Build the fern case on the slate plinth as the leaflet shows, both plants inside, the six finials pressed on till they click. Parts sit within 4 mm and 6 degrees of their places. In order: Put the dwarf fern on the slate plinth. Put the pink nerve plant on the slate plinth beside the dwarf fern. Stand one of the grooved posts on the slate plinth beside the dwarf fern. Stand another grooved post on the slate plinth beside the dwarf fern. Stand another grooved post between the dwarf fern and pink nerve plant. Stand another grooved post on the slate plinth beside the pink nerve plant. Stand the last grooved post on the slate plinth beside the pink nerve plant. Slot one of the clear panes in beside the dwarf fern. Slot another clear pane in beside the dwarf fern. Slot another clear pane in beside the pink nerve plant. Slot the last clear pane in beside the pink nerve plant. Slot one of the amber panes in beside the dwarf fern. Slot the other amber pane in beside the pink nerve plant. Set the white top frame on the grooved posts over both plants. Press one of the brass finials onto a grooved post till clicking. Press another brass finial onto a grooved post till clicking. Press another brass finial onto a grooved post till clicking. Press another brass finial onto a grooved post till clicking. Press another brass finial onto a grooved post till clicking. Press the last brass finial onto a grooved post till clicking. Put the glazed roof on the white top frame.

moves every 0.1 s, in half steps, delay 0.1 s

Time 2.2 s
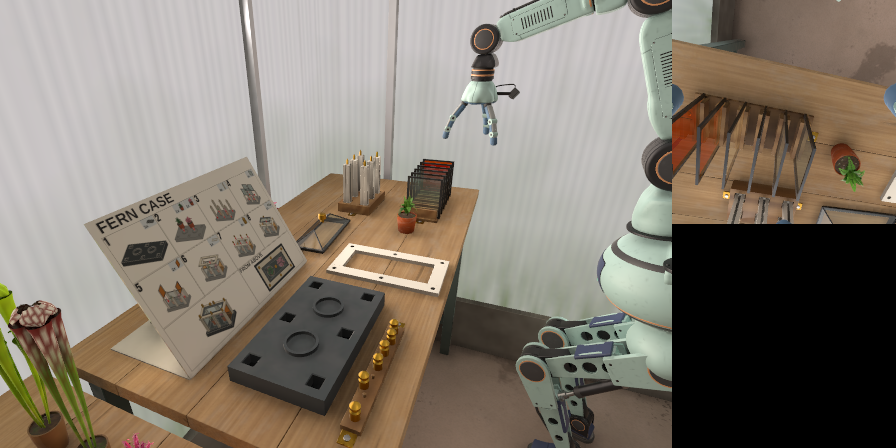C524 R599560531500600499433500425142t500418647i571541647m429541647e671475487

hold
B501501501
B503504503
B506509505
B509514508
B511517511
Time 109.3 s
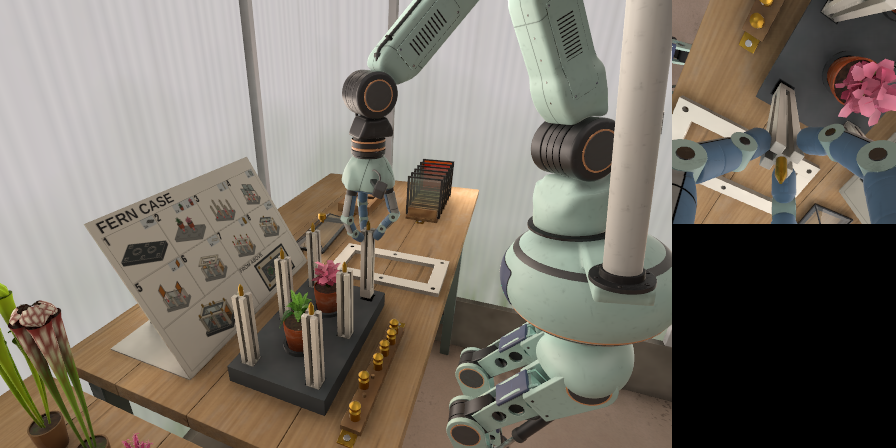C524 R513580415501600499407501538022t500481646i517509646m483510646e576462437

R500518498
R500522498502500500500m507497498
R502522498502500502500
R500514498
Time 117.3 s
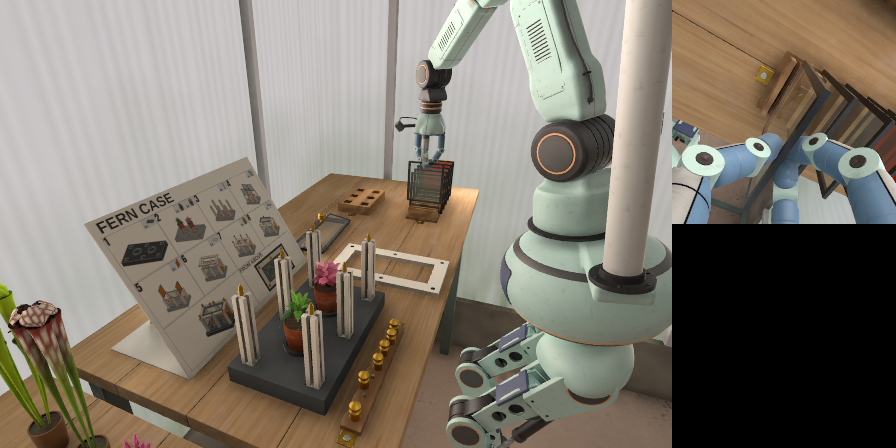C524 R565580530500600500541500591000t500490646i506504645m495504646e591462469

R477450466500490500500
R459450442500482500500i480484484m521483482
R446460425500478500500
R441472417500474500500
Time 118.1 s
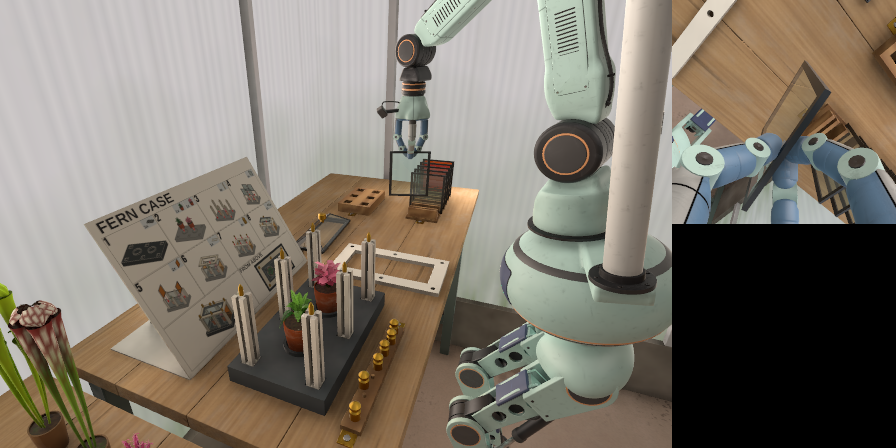C524 R546565502501600501511499599000t500490646i506504645m495504646e597456450

R437480412498472500500
R435480412498472500500
R437480412498472500500
R437478412498472500500
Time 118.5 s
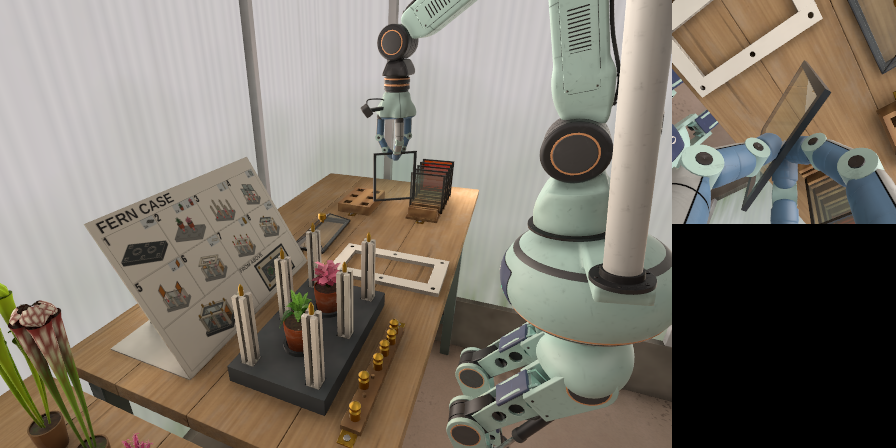C524 R533560482502600501490499599000t500490646i506504645m495504646e599455446

R437478412498474500500
R435478412498474500500
R436480410498472500500i482483485m520482482
R436480410498472500500
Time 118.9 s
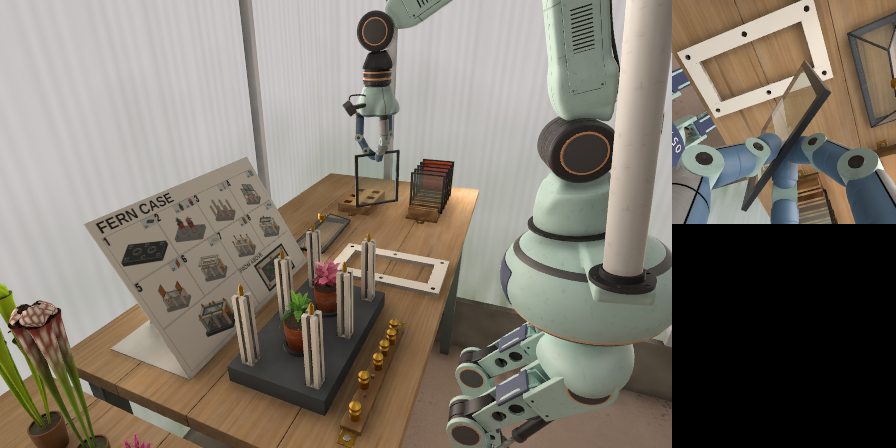C524 R520555463502600502470499595000t500490646i506504645m495504646e596455445

R435480412498472500500
R437478412498472500500
R437478412498472500500
R436478410498472500500
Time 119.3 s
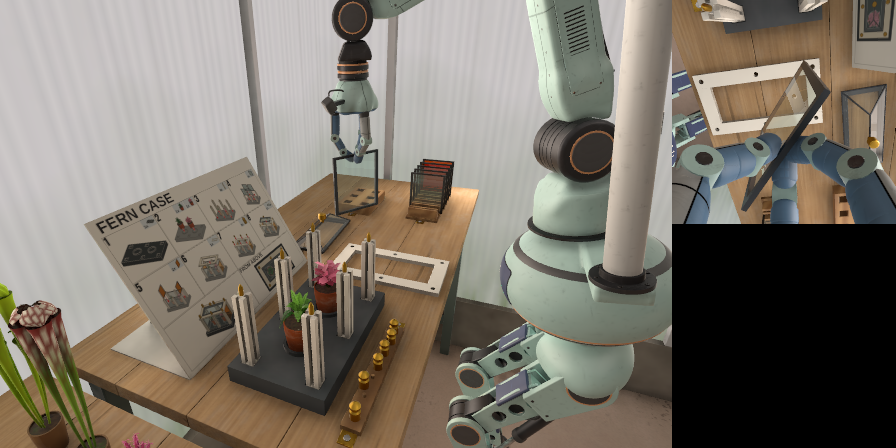C524 R505550441503600502448500585000t500490646i506504645m495504646e585458443

R437480412498472500500
R439480414498472500500
R439480414498474500500
R437480412498474500500i483483485m519482482
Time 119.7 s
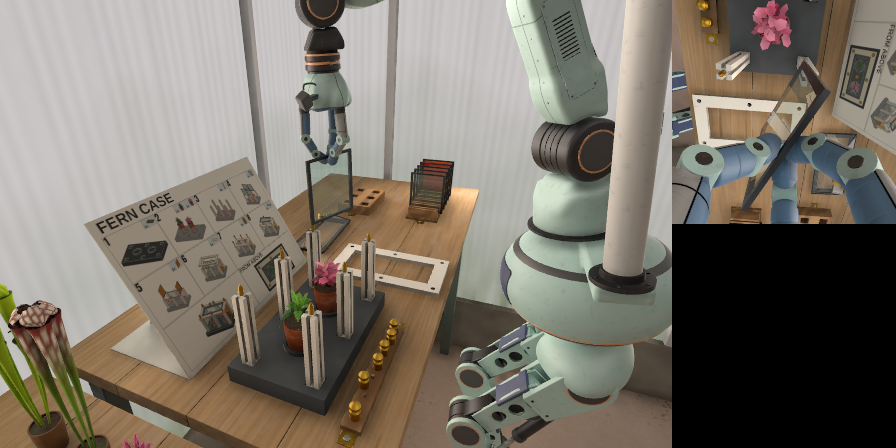C524 R493546424503600502433501574000t500490646i506504645m495504646e576462439

R437480412498472500500
R438478410498472500500
R437478412498472500500
R439482414498474500500
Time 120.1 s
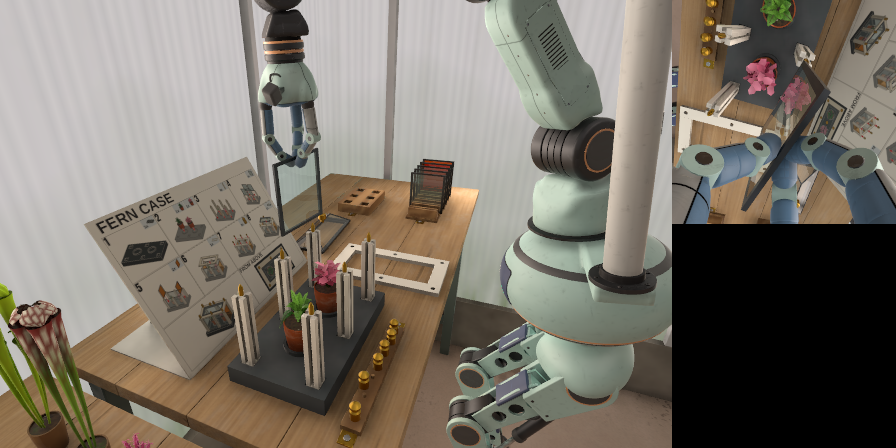C524 R478540402504600502417502556000t500490646i506504645m495504646e559473428

R441494415498474500500
R445512421500476500500
R461540444500482500500t500523485i484483486m518482483
R480564474498492500500
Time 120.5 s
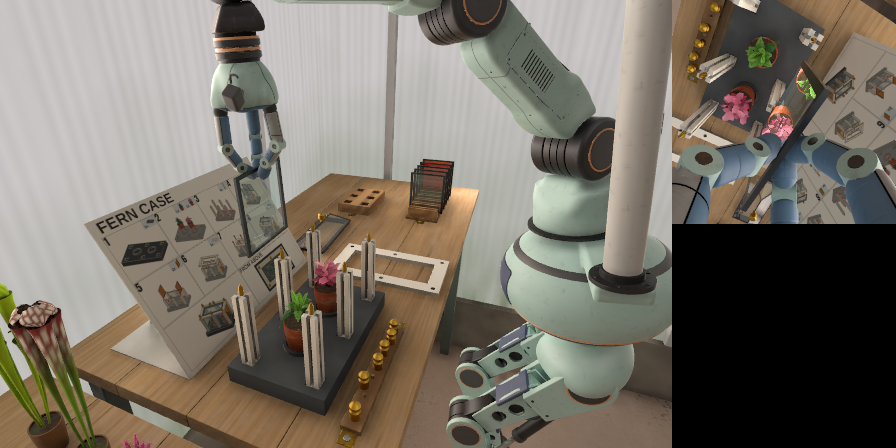C524 R468542386504600503409503542000t500490646i506504645m495504646e547486418

R493558493
R498542500
R500524500
R500508500500498500500
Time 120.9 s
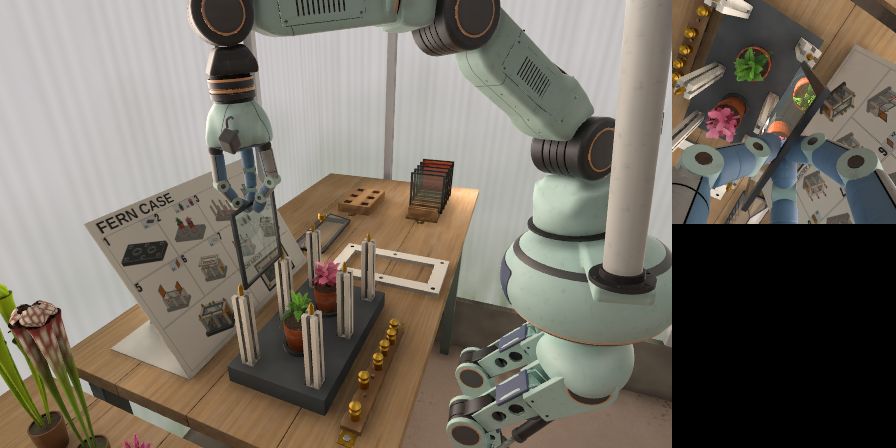C524 R467553384504600502409503540000t500490646i506504645m494503646e544490416

hold
hold
R500498500500502502500i485483486m517482483
R500496500
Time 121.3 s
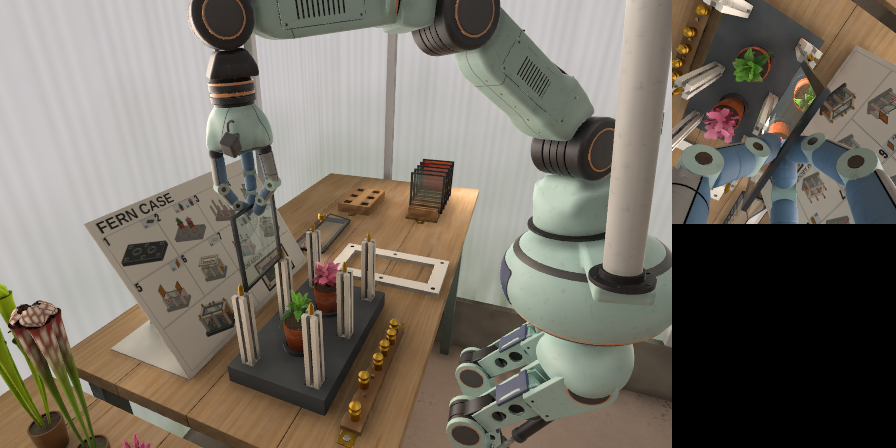C524 R467553384504600502408503540000t500490646i506504645m494503646e544490416

R500494502500500502500
R500496502500500502500
hold
hold
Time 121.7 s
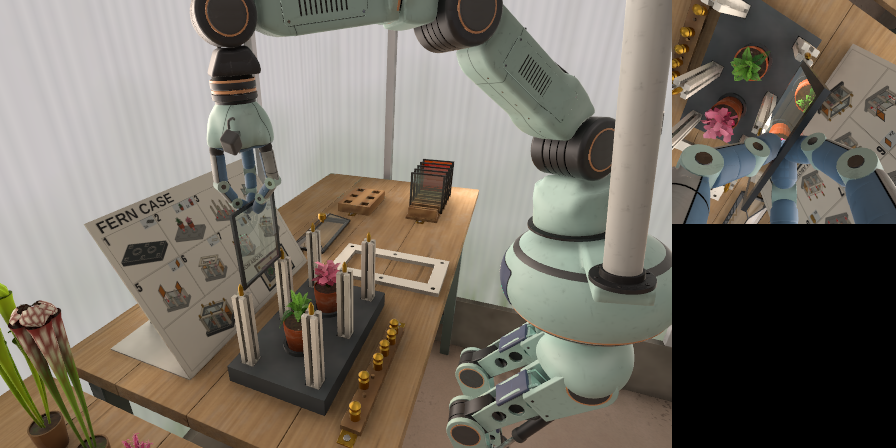C524 R467553385503600502408502540000t500490646i506503645m495503646e545489416

Ri486483487m517482484
hold
R500502500
R500504500
R500504500
R500504500
R500504500t500524484m516482484
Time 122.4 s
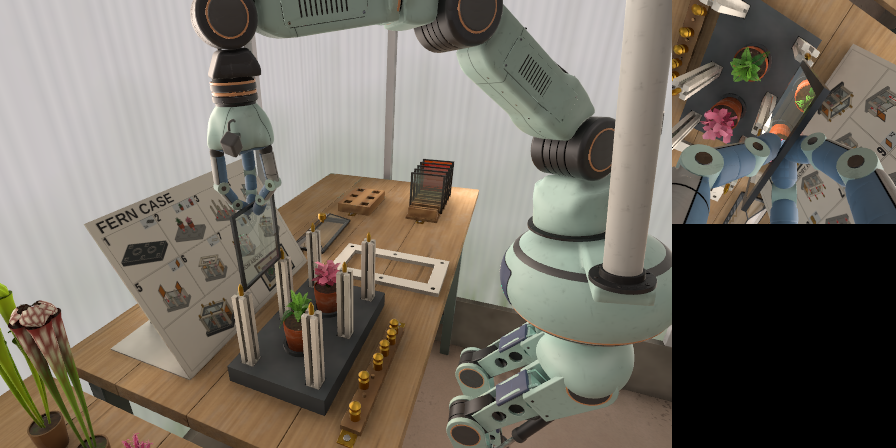C524 R467553385503600502408502540000t500490646i506503645m495503646e545489416

R500504498
R498506498
R500506498
R500506500i487482487
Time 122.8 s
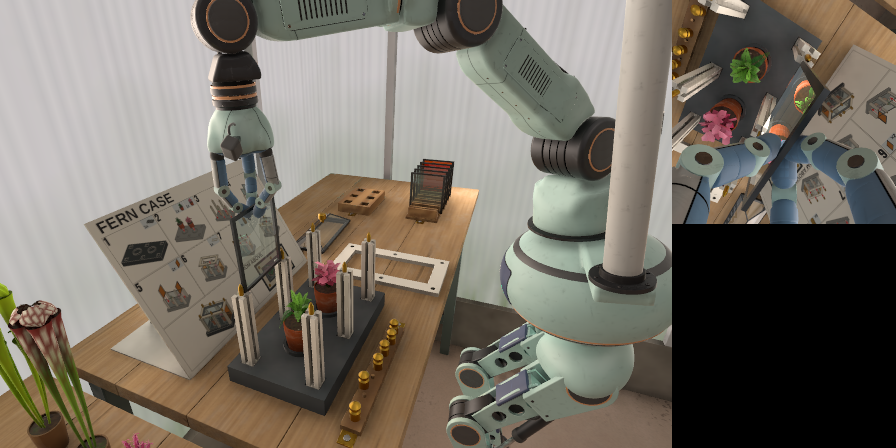C524 R466555384503600502408502540000t500490646i506504645m494503646e545489416

R500506502
hold
hold
Rt500522487i477487481m524486480
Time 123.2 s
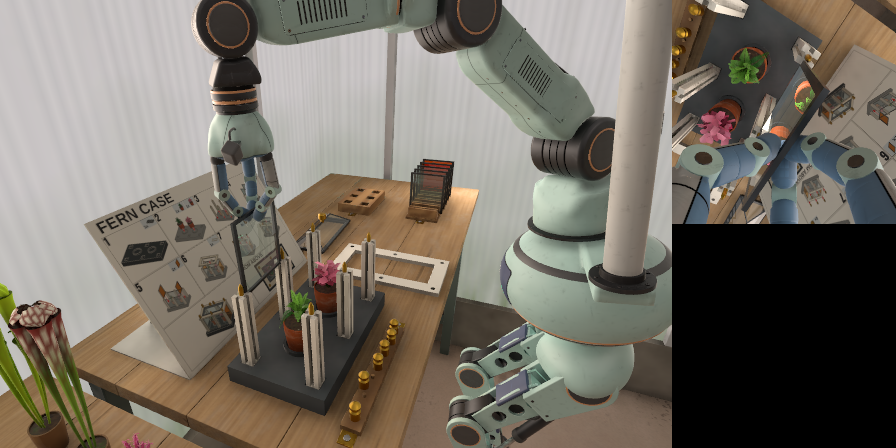C524 R466556385503600502408502540000t500490646i506503645m494503646e545489416

hold
R502502500498500502500
R502514502496502502500
R503528506496502502500t500521487
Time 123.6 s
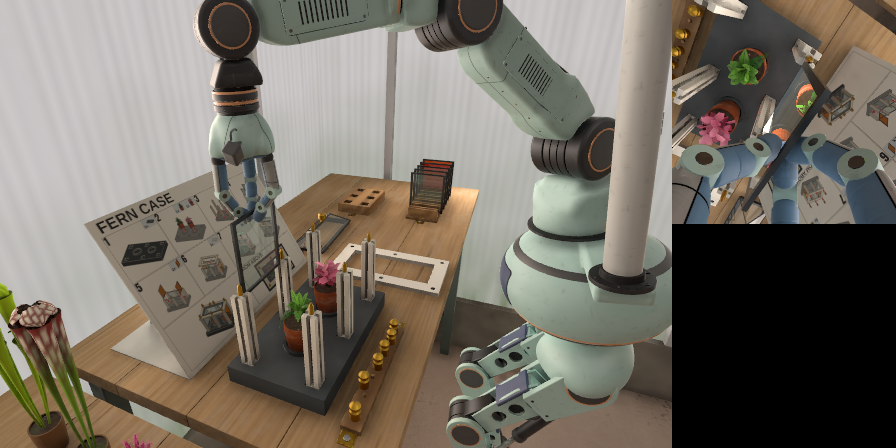C524 R467556385502600501409502540000t500490646i505504645m495504646e545488417

R503544508496500502500
R501556506496500502500
R500570502
R500578500
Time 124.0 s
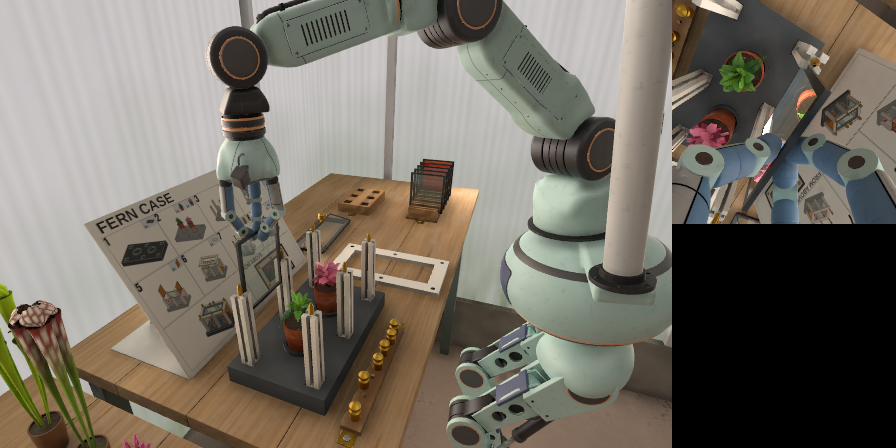C524 R467567386501600498409502541000t500490646i505504645m495504646e546487419

R500578500
R502572500
R502552500
R500534500500500502500t500516491i482489487m518489486
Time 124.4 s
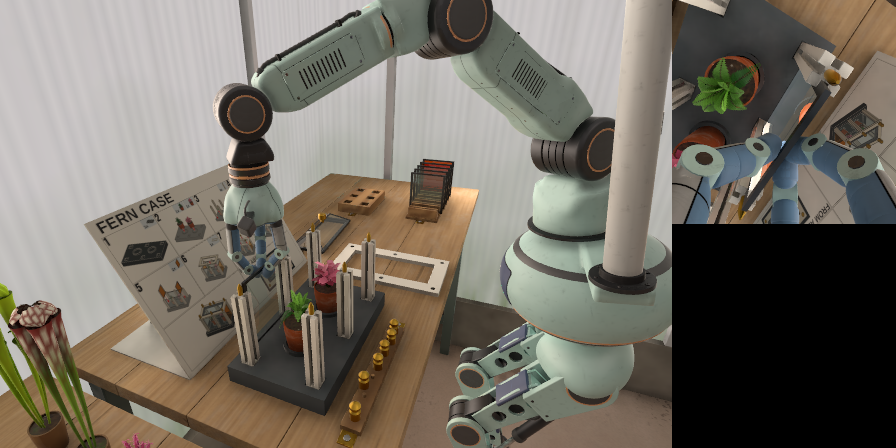C524 R467583386501600498409502541000t500490646i505504645m495504646e543491418

R500516500t500506497i494496496m507496496
R500504500t500499500i501500500m499500500
Rt500497500i503501500m497501500
Rt500495500i504502500m496502500
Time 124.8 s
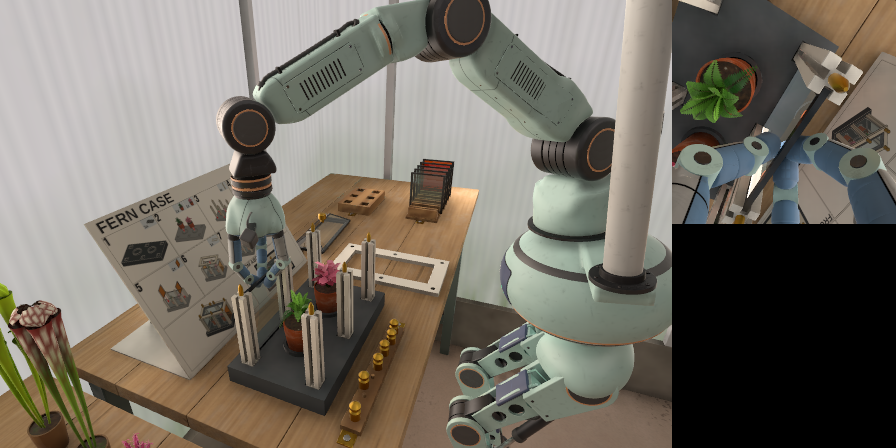C524 R467586386500600498409501541003t500488647i507505646m494505646e542492418

Rt500491499i508504500m492504500
Ri508504501m492504501
Rt500497500m493503500
hold
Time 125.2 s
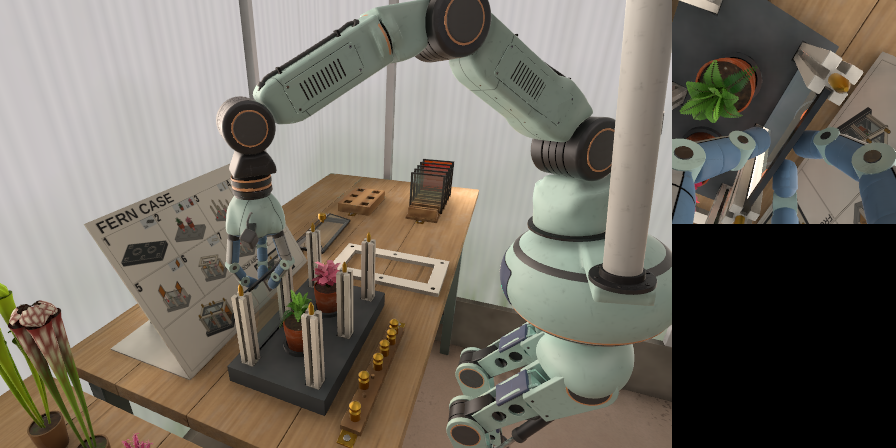C524 R467587386500600498409501541020t500480646i514509646m486509647e542493418

hold
Ri501500500
hold
R500496500
R500480500
